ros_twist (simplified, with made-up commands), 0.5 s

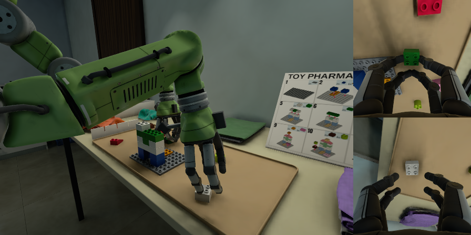R 383 -255 819, 11 -21 -97, 88 47 0, 53, tips 19 -35 147, 18 34 146, -18 35 146, -18 -35 146. L 521 45 789, -1 -14 -99, 100 -6 0, 25, tips 18 19 146, 18 -22 146, -18 -5 145, -18 4 146. Base. Camera 118 -455 1031, 63 74 -24, 75 -66 -3

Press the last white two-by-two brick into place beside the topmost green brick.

right_twist: {linear: {x: 0.000, y: 0.000, z: 0.000}, angular: {x: 0.00, y: 0.00, z: 0.00}}
right_gripper: {position: 0.053}
right_thumb: {thumb_x: 0.000, thumb_y: 0.000, thumb_z: 0.000}
right_index: {index_x: 0.000, index_y: 0.000, index_z: 0.000}
right_middle: {middle_x: 0.000, middle_y: 0.000, middle_z: 0.000}
right_ring: {ring_x: 0.000, ring_y: 0.000, ring_z: 0.000}
left_twist: {linear: {x: -0.021, y: -0.015, z: 0.068}, angular: {x: 0.00, y: 0.00, z: 0.02}}
left_gripper: {position: 0.010}
left_thumb: {thumb_x: 0.000, thumb_y: 0.000, thumb_z: 0.000}
left_index: {index_x: 0.000, index_y: 0.000, index_z: 0.000}
left_middle: {middle_x: 0.000, middle_y: 0.000, middle_z: 0.002}
left_ring: {ring_x: 0.000, ring_y: 0.000, ring_z: 0.003}
cmd_vel: {linear: {x: 0.000, y: 0.000}, angular: {z: 0.000}}
